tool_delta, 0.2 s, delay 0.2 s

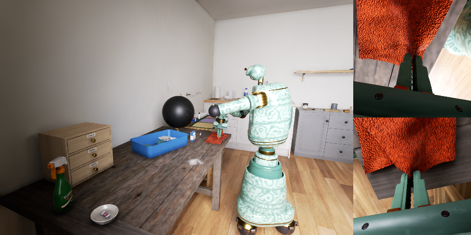R 436 480 1854, -6 100 3, -92 -6 40, 7. L 363 478 1606, -8 100 4, 94 9 -34, 4. Base. Camera 539, 0 19 98, 100 0 0

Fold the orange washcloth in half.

R500503495500500501499 L498494494499500502501 B500500500
